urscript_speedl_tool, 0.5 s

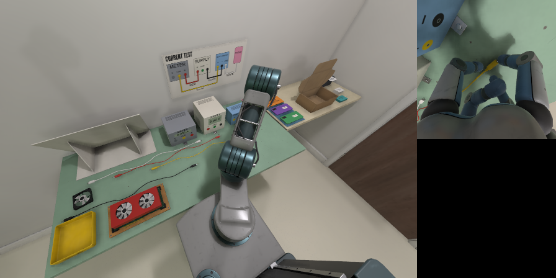R 234 703 626, -7 100 -4, 41 0 -91, 26, tips 0 -23 158, 45 0 157, 0 22 158, 24 0 99. Base. Head -28 51. Camera 737, 0 78 62, 100 0 0

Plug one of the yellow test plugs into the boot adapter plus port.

speedl(in_tool([0.002, 0.001, 0.022, 0.00, 0.00, -0.01]), a=5)
rq_move(214)
set_thumb([0.000, 0.000, 0.000])
set_index([0.000, 0.000, 0.000])
set_middle([0.000, 0.000, 0.000])
set_ring([0.000, 0.000, 0.000])
set_base([0.000, 0.000, 0.000])
set_head([0.00, 0.00])
